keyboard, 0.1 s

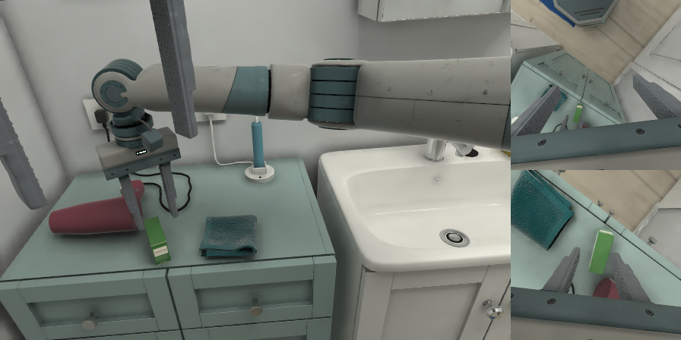R -217 411 532, 0 100 1, -87 1 -50, 56. L -122 128 255, 0 100 0, -67 0 -74, 128. Camera 500, -3 51 86, 100 6 0

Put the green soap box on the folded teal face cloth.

R> a1
